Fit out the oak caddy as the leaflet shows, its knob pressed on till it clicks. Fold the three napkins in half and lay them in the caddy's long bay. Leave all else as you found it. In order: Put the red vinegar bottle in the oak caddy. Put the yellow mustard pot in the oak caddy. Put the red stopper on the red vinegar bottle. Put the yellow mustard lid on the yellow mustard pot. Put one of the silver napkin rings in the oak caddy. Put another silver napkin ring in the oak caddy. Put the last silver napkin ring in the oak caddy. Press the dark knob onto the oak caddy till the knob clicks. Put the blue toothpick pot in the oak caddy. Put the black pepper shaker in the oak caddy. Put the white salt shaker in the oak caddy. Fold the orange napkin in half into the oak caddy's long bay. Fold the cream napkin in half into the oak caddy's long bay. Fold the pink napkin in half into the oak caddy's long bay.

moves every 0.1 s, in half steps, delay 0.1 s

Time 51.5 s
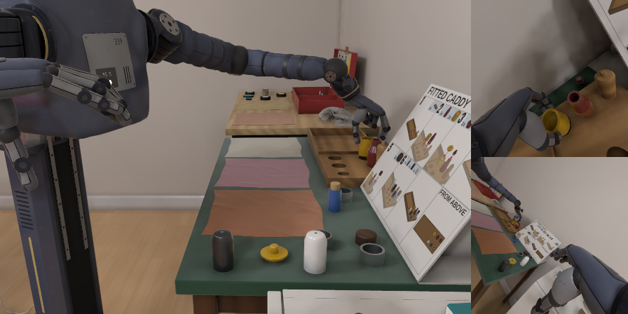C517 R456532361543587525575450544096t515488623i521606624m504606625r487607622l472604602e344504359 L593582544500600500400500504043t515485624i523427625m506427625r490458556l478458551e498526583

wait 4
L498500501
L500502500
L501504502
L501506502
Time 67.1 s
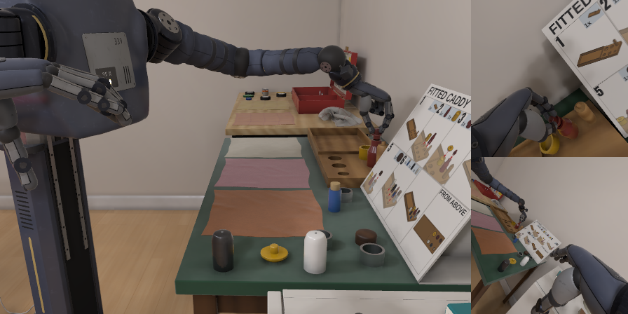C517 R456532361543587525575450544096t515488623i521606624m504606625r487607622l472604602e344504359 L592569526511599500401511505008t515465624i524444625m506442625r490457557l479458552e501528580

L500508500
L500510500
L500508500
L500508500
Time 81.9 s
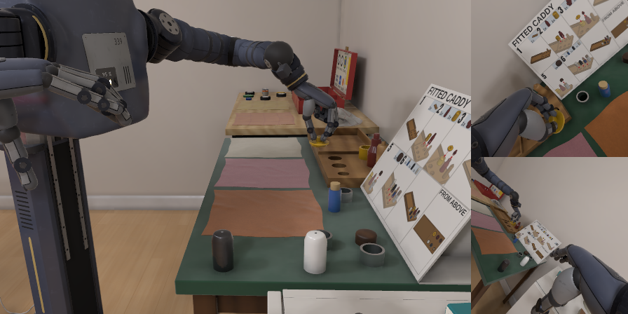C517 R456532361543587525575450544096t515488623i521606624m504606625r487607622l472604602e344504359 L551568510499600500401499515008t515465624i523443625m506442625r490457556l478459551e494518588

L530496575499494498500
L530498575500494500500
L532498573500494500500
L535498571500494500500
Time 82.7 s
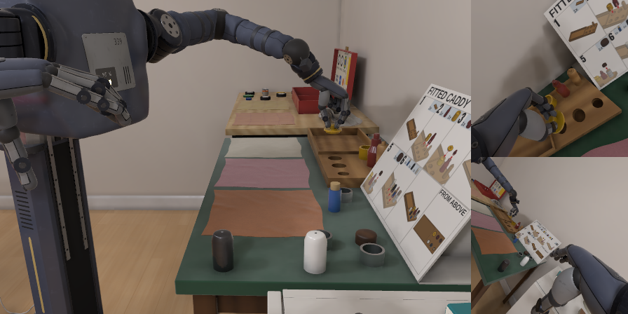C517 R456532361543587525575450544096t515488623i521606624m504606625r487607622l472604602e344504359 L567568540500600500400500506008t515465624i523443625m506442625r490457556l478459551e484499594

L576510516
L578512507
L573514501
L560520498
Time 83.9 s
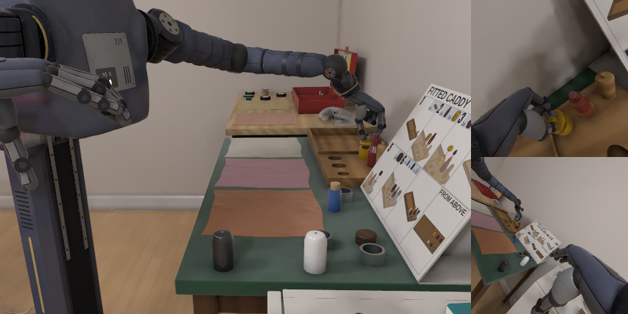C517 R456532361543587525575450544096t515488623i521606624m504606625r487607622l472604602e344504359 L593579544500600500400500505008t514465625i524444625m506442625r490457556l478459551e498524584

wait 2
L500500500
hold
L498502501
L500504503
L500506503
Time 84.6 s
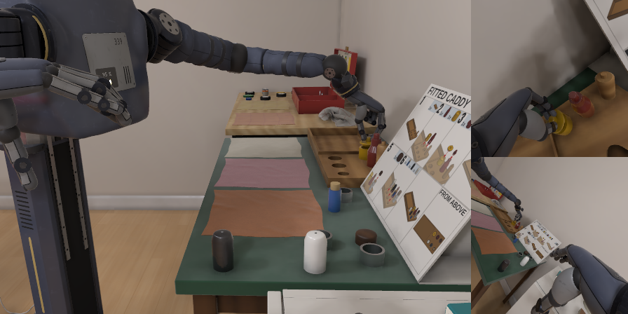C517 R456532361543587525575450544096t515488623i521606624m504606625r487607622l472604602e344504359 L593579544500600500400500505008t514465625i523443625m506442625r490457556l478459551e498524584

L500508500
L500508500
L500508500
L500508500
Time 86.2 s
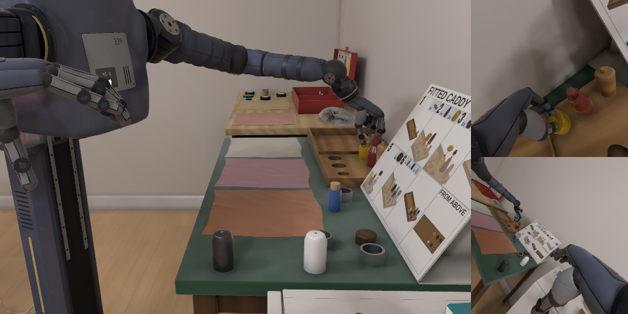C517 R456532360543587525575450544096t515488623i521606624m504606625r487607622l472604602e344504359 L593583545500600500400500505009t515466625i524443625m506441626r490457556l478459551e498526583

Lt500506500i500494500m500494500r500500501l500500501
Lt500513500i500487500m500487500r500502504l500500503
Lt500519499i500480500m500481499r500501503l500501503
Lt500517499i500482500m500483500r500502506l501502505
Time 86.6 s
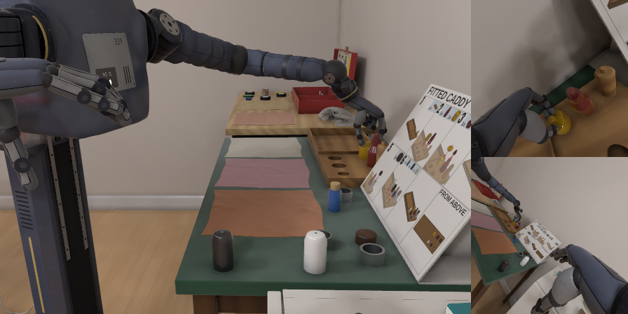C517 R456532361543587525575450544096t515488623i521606624m504606625r487607622l472604602e344504359 L593583545500600500400500505023t514473625i524435625m506434626r490458557l478459552e498526583

Ll500501503
Lr500500504l500500503
Lr500500502l500500502
Li500499500r500500502
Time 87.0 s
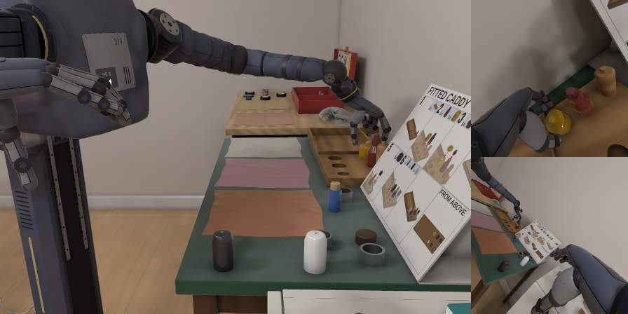C517 R456532361543587525575450544096t515488623i521606624m504606625r487607622l472604602e344504359 L593583545500600500400500505057t514489624i524418625m506417626r490460563l478460557e498526583

Lr500500502
Lr500500502l501500501
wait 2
Ll500501501
hold
L500496500
L500490500
L500482500
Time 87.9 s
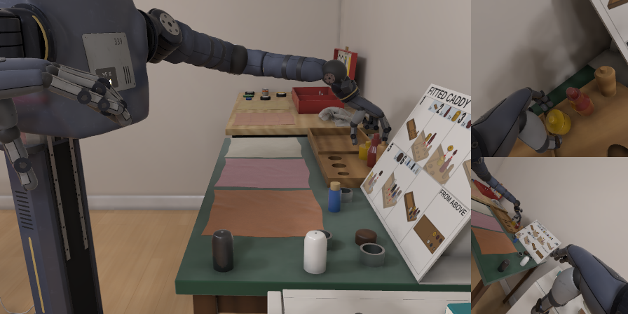C517 R456532361543587525575450544096t515488623i521606624m504606625r487607622l472604602e344504359 L593583545500600500400500505058t514490624i524417625m506417626r490460566l479461560e498526584

L498476501
L498474501
L500476500
L500482500
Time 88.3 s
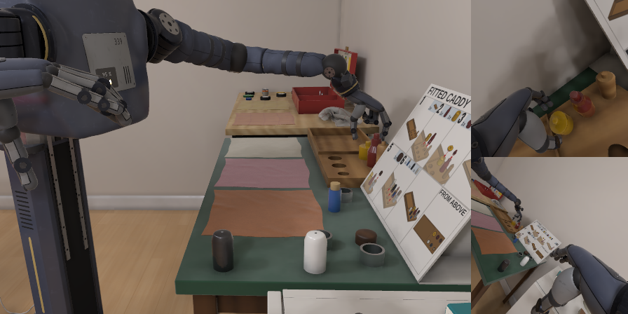C517 R456532361543587525575450544096t515488623i521606624m504606625r487607622l472604602e344504359 L593578545500600500400500505058t514490624i524417625m506417626r490460566l479461560e497524584

L500488500
hold
hold
hold
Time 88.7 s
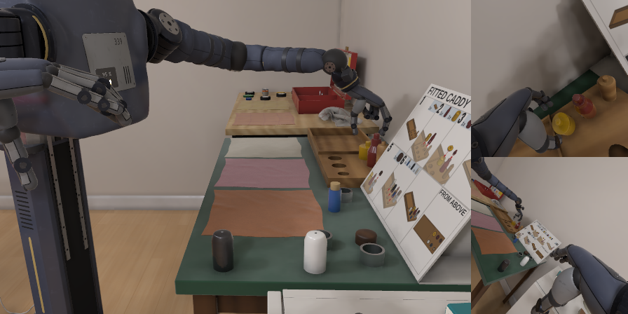C517 R456532361543587525575450544096t515488623i521606624m504606625r487607622l472604602e344504359 L593575545500600500400500505058t514490624i524417625m506417626r490460566l479461560e497523584

L496500498
L489498498
L478496497
L468494494
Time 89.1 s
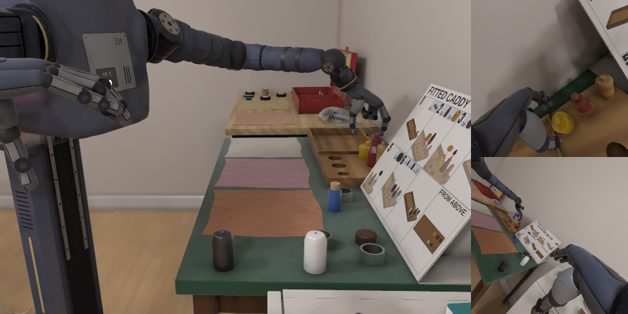C517 R456532360543587525575450544096t515488623i521606624m504606625r487607622l472604602e344504359 L591575544500600500400500505058t514490624i524417625m506417626r490460566l479461560e497522585

L456494491
L444492489
L436490478
L437490465
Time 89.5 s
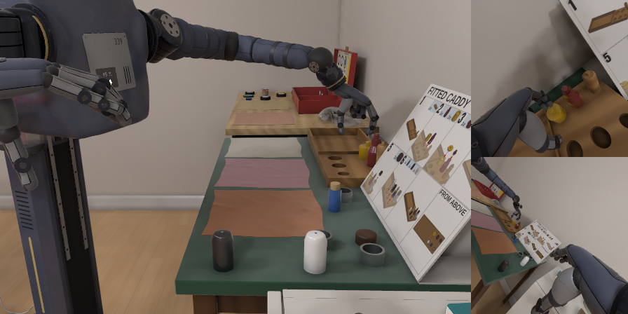C517 R456532361543587525575450544096t515488623i521606624m504606625r487607622l472604602e344504359 L581573542500600500400500505058t514490624i524417625m506417626r490460566l479461560e492515589

L446494448498502501500
L461498434498504501500
L474502425
L482502421501504502500e529552476
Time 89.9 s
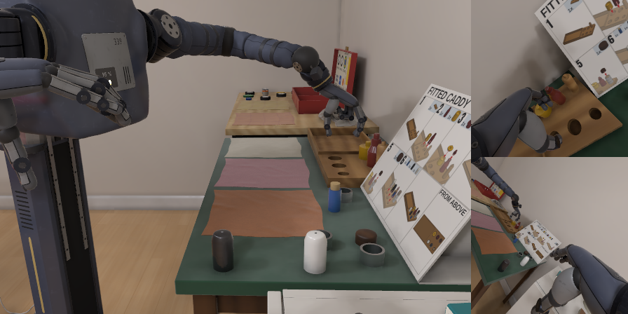C517 R456532360543587525575450544096t515488623i521606624m504606625r487607622l472604602e344504359 L571572530500600500400500506058t514490624i524417625m506417626r490460566l479461560e490512591

L485502419
L485502419500504500500
L483504420500504500500
L484504422500504500500
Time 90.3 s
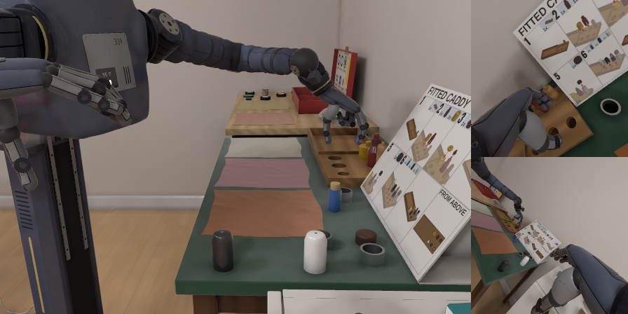C517 R456532360543587525575450544096t515488623i521606624m504606625r487607622l472604602e344504359 L567573513500600500400500509058t514490624i524417625m506417626r490460566l479461560e497524584

L485504419500504500500
L486504421500504500500
L486514424500504500500
L486530431500504500500
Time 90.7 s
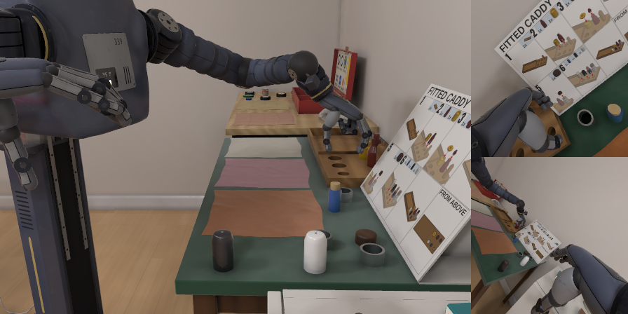C517 R456532360543587525575450544096t515488623i521606624m504606625r487607622l472604602e344504359 L564574496500600500401500512058t514490624i524417625m506417626r490460566l479461560e505535573

L488548447
L493562463
L496566481
L498562491
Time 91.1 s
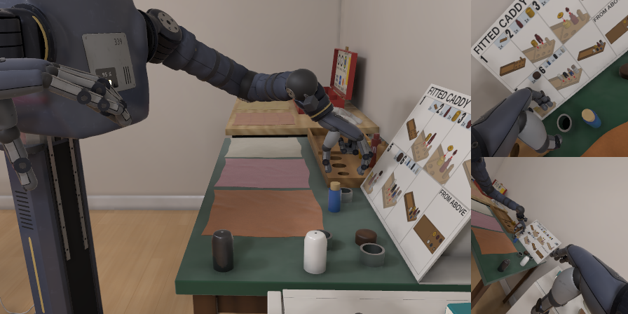C517 R456532360543587525575450544096t515488623i521606624m504606625r487607622l472604602e344504359 L562585485500600500401500513058t514490624i524417625m506417626r490460566l479461560e508544564

L499550496
L499540496
L499526498
L499516498
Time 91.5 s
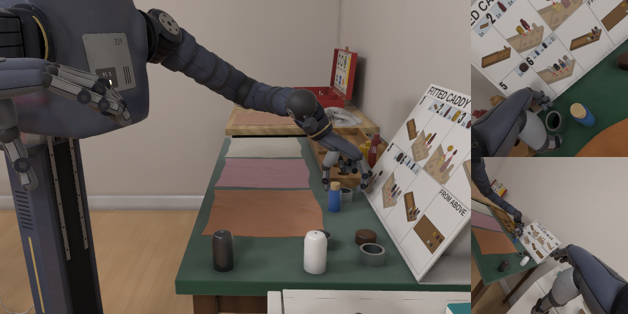C517 R456532360543587525575450544096t515488623i521606624m504606625r487607622l472604602e344504359 L562595484500600500401500513058t514490624i524417625m506417626r490460566l479461560e506549562

hold
L500502500
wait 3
Lt501494500i500505500m500505500
hold
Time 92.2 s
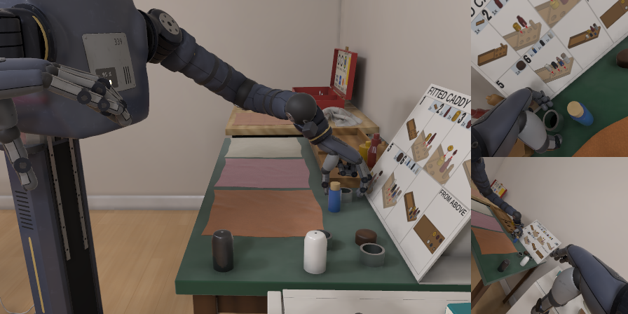C517 R456532360543587525575450544096t515488623i521606624m504606625r487607622l472604602e344504359 L562597484500600500401500513058t514490624i524417625m506417626r490460566l479461560e505550562

Li500505500m500505500
Lt500496500i500505500m500505500
Lt500496500i500505500m500506500
Li500505500m500505500
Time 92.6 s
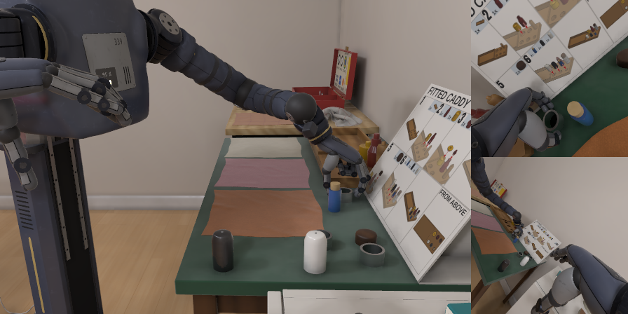C517 R456532360543587525575450544096t515488623i521606624m504606625r487607622l472604602e344504359 L562597484500600500401500513046t515484624i524423625m506423626r490460566l479461560e505549562

Lt500497500i500505500m500506500
Lt500497500i500505500m500506500
Lt500501500i500505500m500501499
Lt500499500i500501500m500502499
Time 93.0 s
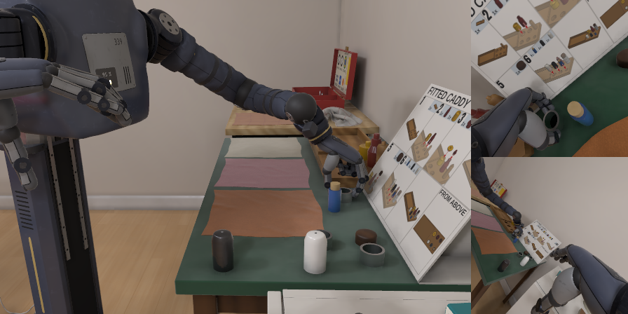C517 R456532360543587525575450544096t515488623i521606624m504606625r487607622l472604602e344504359 L562596484500600500401500513038t515481624i524429625m506429626r490460566l479461560e505549562

Lt500493499i499502499m500504498r500500499l500499499
Lt501487498i499503499m500506499r500500497l501500497
Lt501488498m500505499
Li500505500r500500497l501500497
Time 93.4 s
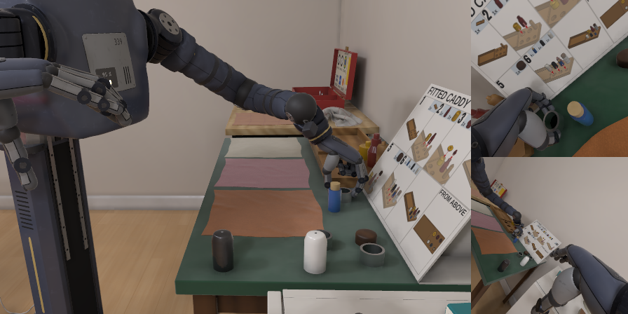C517 R456532360543587525575450544096t515488623i521606624m504606625r487607622l472604602e344504359 L562596484500600500401500513037t515481624i523430625m506430625r490460565l479461559e505549562

Li500505499m500506498r500500497l501500497
hold
Lt500489498r500500497l500500498
L500498500t500488498i499505499r499500497l500500498
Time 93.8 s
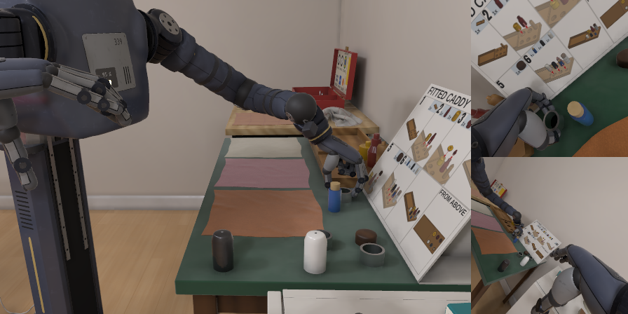C517 R456532360543587525575450544096t515488623i521606624m504606625r487607622l472604602e344504359 L562596484500600500401500513036t516480624i524430625m506430625r491460561l480461555e505549562

L500492500
L500482500r500499497l500499498e507488502
L500472500i499506499m500507498r500499498
L499462498t501487498
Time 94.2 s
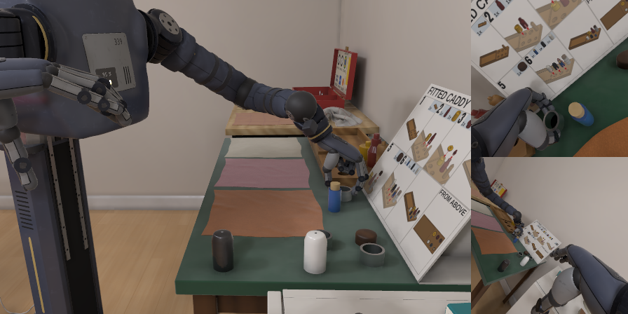C517 R456532360543587525575450544096t515488623i521606624m504606625r487607622l472604602e344504359 L562595484500600500401500513036t515480624i524430625m506430625r490460558l479461553e506548562

L499450498r500499499l500499499
L500440503
L500430507t501486497r500499499
L504428519r499499499l500499500
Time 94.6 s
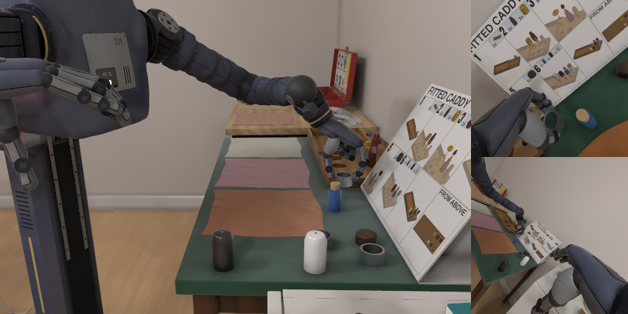C517 R456532360543587525575450544096t515488623i521606624m504606625r487607622l472604602e344504359 L562585484500600500401500513036t515480624i524430625m507430625r490459557l478459551e508545563

L510436537501498502500
L515448554500494500500i499507498r500499499
L518458564500492500500
L521466569500494500500
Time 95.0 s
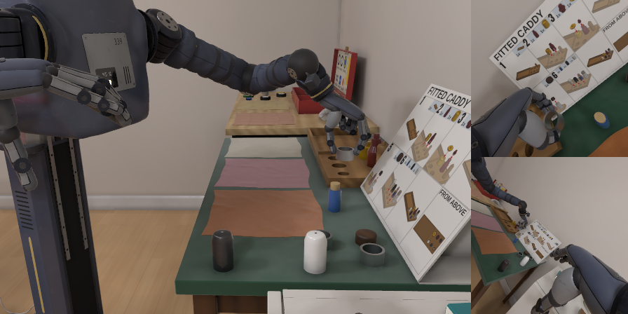C517 R456532360543587525575450544096t515488623i521606624m504606625r487607622l472604602e344504359 L564571491500600500401500511035t515480624i524430625m507430625r490458556l478458551e508538568

L524470569500494500500
L536476563500494500500e485462534
L553482551500494500500
L565488534
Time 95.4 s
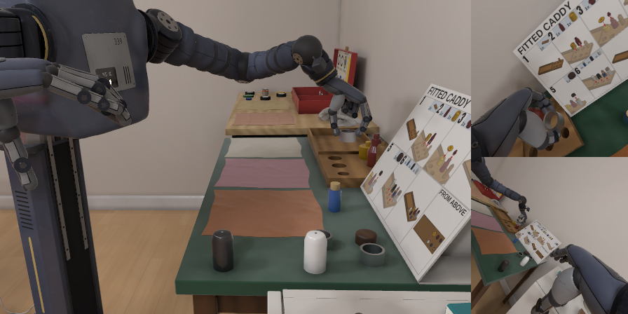C517 R456532361543587525575450544096t515488623i521606624m504606625r487607622l472604602e344504359 L569564506500600500400500506035t515480624i524430625m507430625r490457556l478458551e504530576

L574496515
L572502504
L566504498
L550508497
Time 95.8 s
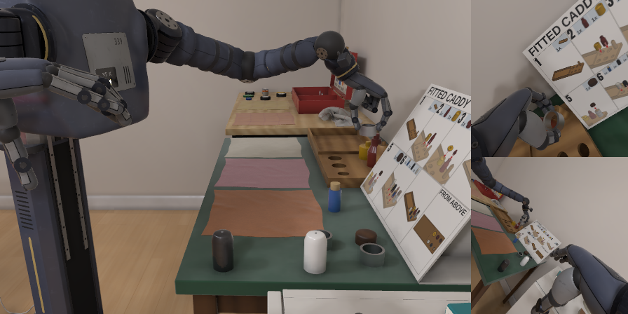C517 R456532361543587525575450544096t515488623i521606624m504606625r487607622l472604602e344504359 L584563510499600500400499505035t515480624i524430625m507430625r490457556l478458551e508531572

L536512498
L520514500
L509512498
L500510500
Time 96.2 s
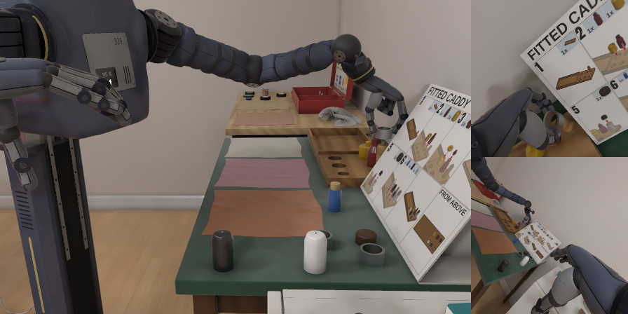C517 R456532360543587525575450544096t515488623i521606624m504606625r487607622l472604602e344504359 L592566510500600500400500505035t515480624i524430625m507430625r490457556l478458551e511533567

hold
hold
hold
hold
hold
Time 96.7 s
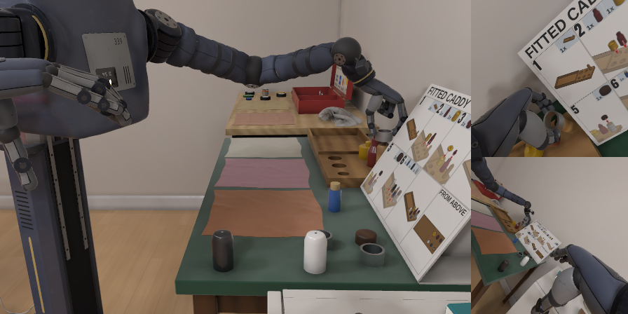C517 R456532360543587525575450544096t515488623i521606624m504606625r487607622l472604602e344504359 L592567510500600500400500505035t515480624i524430625m507430625r490457556l478458551e511534567

L500500500
L500502500
L500504500
L500506500
L502508499
L502510499
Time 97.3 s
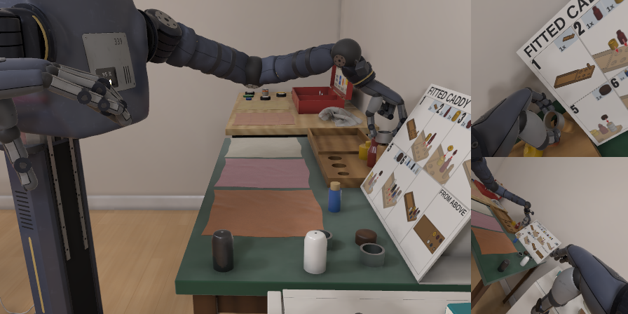C517 R456532361543587525575450544096t515488623i521606624m504606625r487607622l472604602e344504359 L593568510500600500400500505035t515480624i524430625m507430625r490457556l478458551e511534567

L500510500
L498510501
L500510500
L500510500
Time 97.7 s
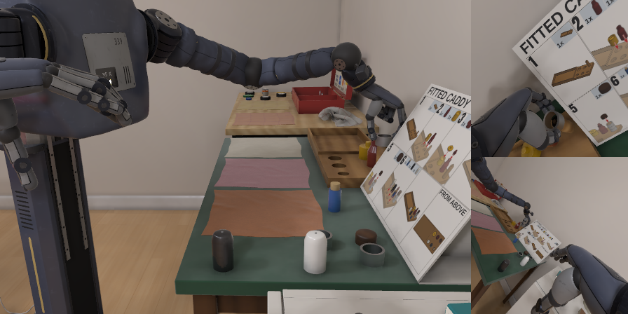C517 R456532361543587525575450544096t515488623i521606624m504606625r487607622l472604602e344504359 L593570510500600500400500505035t515480624i524430625m507430625r490457556l478458551e511535567

L500510500
L500510500
L500512500
L500512500
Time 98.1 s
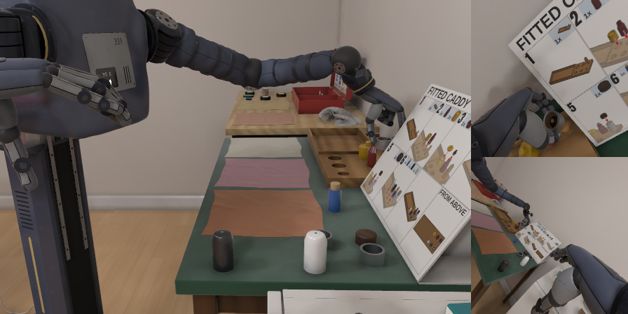C517 R456532360543587525575450544096t515488623i521606624m504606625r487607622l472604602e344504359 L593572510500600500400500505035t515480624i524430625m507430625r490457556l478458551e510535567

L500512500
L500510500
L500510500
L500510500
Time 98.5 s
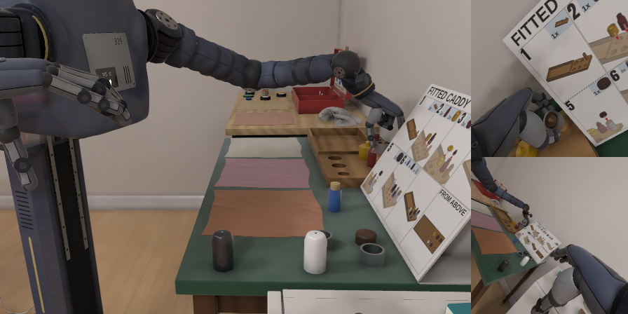C517 R456532360543587525575450544096t515488623i521606624m504606625r487607622l472604602e344504359 L593575510500600500400500505035t515480624i524430625m507430625r490457556l478458551e510536567

L500510500
L498510501
L498512501
L500512500
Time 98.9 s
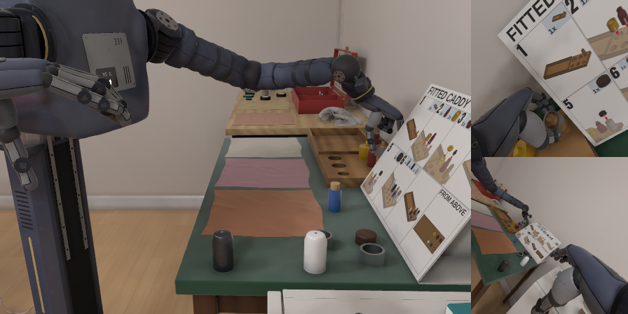C517 R456532360543587525575450544096t515488623i521606624m504606625r487607622l472604602e344504359 L593577510500600500400500505035t515480624i524430625m507430625r490457556l478458551e510537567

L500510500
L500510500
L500510500
L500510500
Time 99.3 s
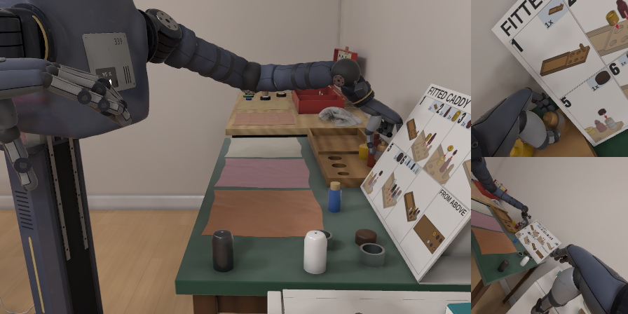C517 R456532360543587525575450544096t515488623i521606624m504606625r487607622l472604602e344504359 L593580510500600500400500505035t515480624i524430625m507430625r490457556l478458551e509538567

L500510500
L500510500
L500510500
L500510500
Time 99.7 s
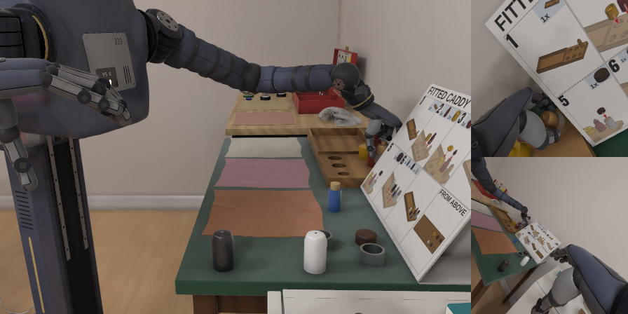C517 R456532360543587525575450544096t515488623i521606624m504606625r487607622l472604602e344504359 L593582510500600500400500505035t515480624i524430625m507430625r490457556l478458551e509539566

L500508500
hold
Lt500486498i500506499m499507499
hold
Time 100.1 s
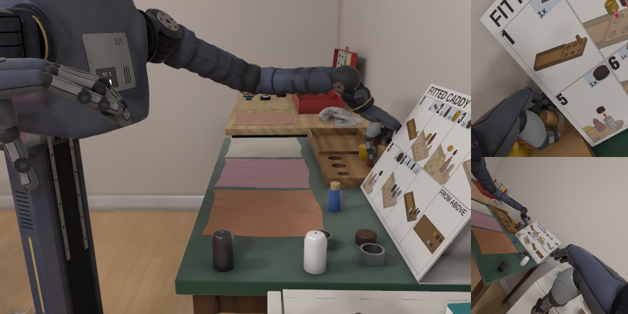C517 R456532361543587525575450544096t515488623i521606624m504606625r487607622l472604602e344504359 L593583510500600500400500505035t515480624i524430625m507430625r490457556l478458551e509539566

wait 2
L500500500
hold
L498502501
L498506501
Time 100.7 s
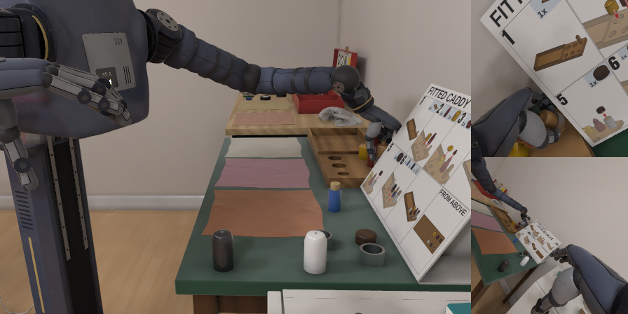C517 R456532361543587525575450544096t515488623i521606624m504606625r487607622l472604602e344504359 L593583510500600500400500505035t515480624i524430625m506430626r490457556l478458551e509539566

L500506500
L500508500
L500508500
hold
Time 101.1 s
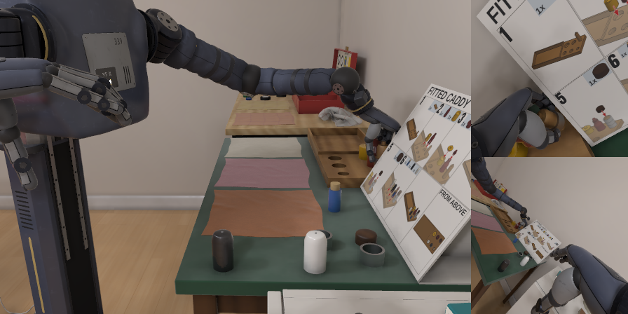C517 R456532361543587525575450544096t515488623i521606624m504606625r487607622l472604602e344504359 L593585510500600500400500505035t515480624i524430625m506430626r490457556l478458551e508540566

L500502500
hold
hold
hold
Lt500493499i499503500m500504499
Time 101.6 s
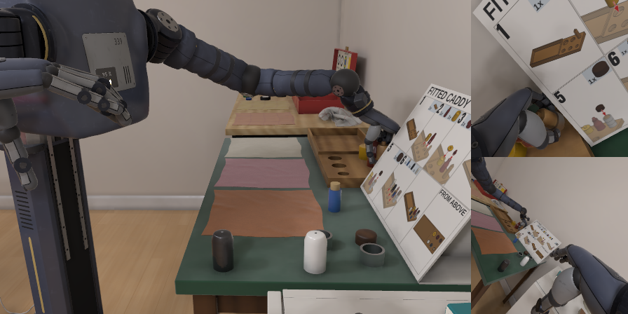C517 R456532360543587525575450544096t515488623i521606624m504606625r487607622l472604602e344504359 L593586510500600500400500505035t515480624i524430625m506430626r490457556l478458551e508540566

Lt500501500i500501500m500501500
Lt500501500i500499500m500498500
Lt500502500i500497500m500497500
Lt500503500i500496500m500496500
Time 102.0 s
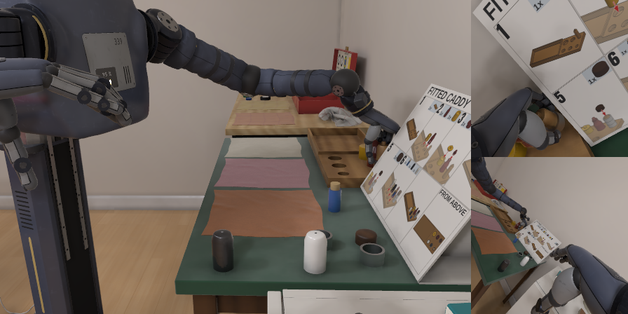C517 R456532360543587525575450544096t515488623i521606624m504606625r487607622l472604602e344504359 L593586510500600500400500505039t515482624i524429626m506428626r490457556l478458551e508540566

Lt500507500i500492500m500491500r500501502l500501501
Lt500507500i500491500m500490499r500503503l500501503
Lr500502506l500501503
Lr500501504l501501506
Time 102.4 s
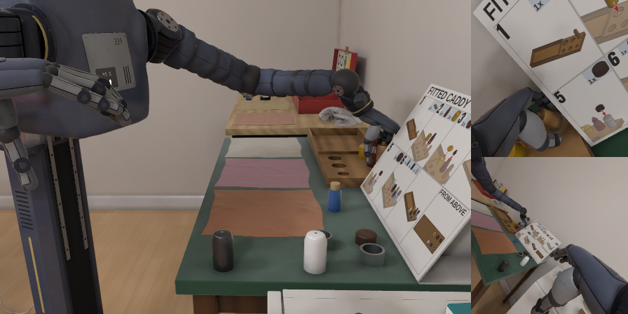C517 R456532360543587525575450544096t515488623i521606624m504606625r487607622l472604602e344504359 L593586510500600500400500505054t515488624i524420626m506419626r490459558l478459553e508540566

Ll501501505
Lr500500502
Lr500500502
Lr500500502l500500501
Lr500500502
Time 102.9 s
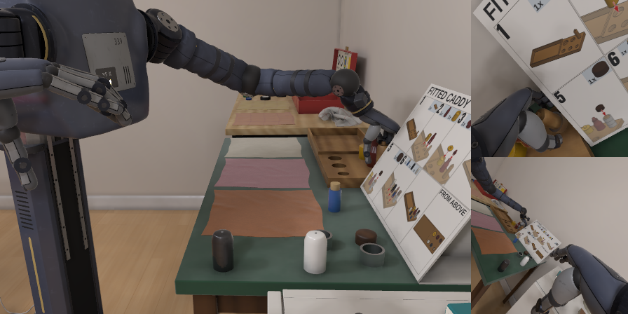C517 R456532360543587525575450544096t515488623i521606624m504606625r487607622l472604602e344504359 L593586510500600500400500505058t515490624i524418626m506417625r490460564l479460559e508540566

Lr500500502
Lr500500502l500501501
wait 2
L500498500
L500494500
L500486500
L500476500
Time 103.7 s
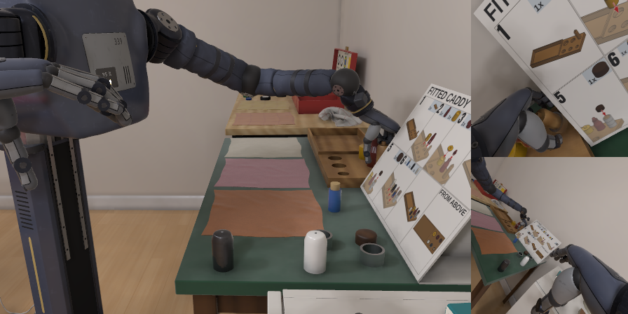C517 R456532361543587525575450544096t515488623i521606624m504606625r487607622l472604602e344504359 L593585510500600500400500505058t515490624i524418626m506417625r490460566l478461560e508540566

L500466500
L500458500e508480504
L498454501
L500452500
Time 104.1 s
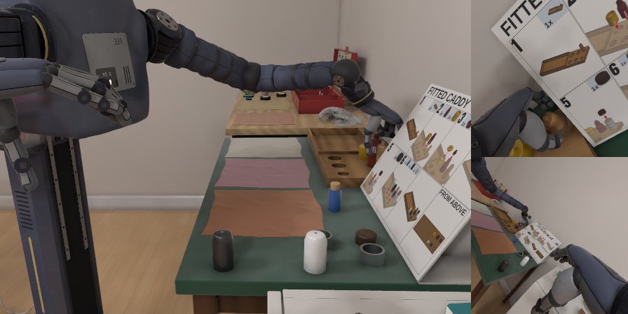C517 R456532360543587525575450544096t515488623i521606624m504606625r487607622l472604602e344504359 L593578510500600500400500505058t515490624i524418626m506417625r490460566l478461560e509537567

L500456500
L500462500
L500472500
L500482500
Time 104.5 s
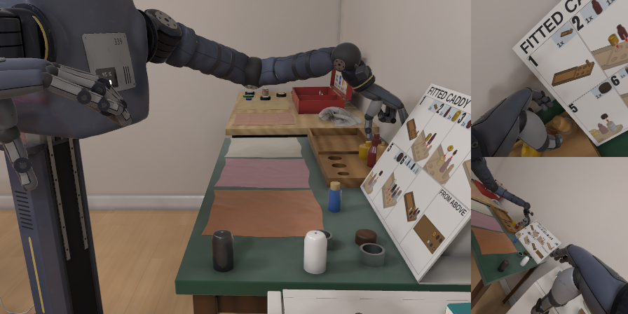C517 R456532360543587525575450544096t515488623i521606624m504606625r487607622l472604602e344504359 L593569510500600500400500505058t515490624i524418626m506417625r490460566l478461560e511534567

L500490500
L500496500
hold
hold
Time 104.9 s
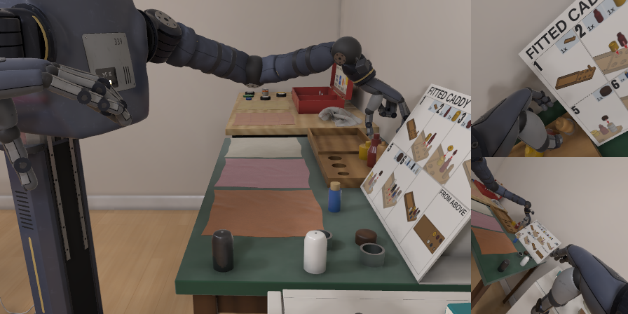C517 R456532360543587525575450544096t515488623i521606624m504606625r487607622l472604602e344504359 L593567510500600500400500505058t515490624i524418626m506417625r490460566l478461560e511533567

hold
L494500499
L489498498
L480496500
L468496501
L454496499
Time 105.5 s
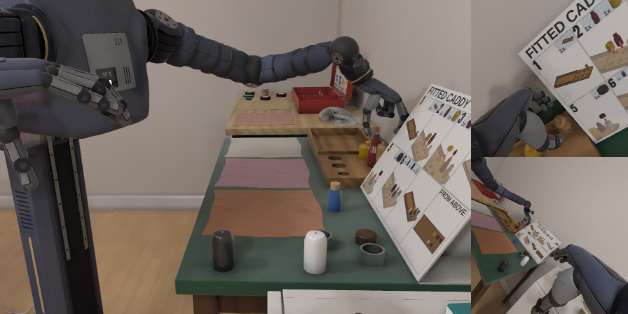C517 R456532360543587525575450544096t515488623i521606624m504606625r487607622l472604602e344504359 L590566510500600500400500505058t515490624i524418626m506417625r490460566l478461560e510533568

L445492496
L436492490
L429492485
L431496471500502503500
